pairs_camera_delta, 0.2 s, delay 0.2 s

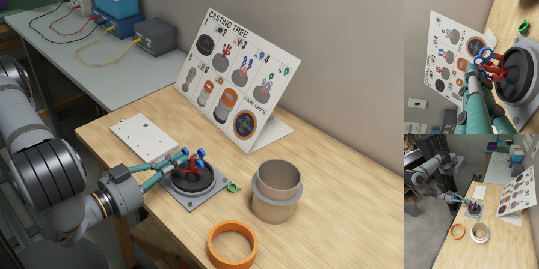R -52 59 865, 76 -42 49, 55 82 -15, 4. Base. Camera 1575, 1 -75 -66

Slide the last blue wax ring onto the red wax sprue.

position x=+0 y=+5 z=+5 rotation rx=-0.1 ry=+0.0 rz=+0.0 grip=-4 | base forward=+0 left=+0 turn_left=+0.0
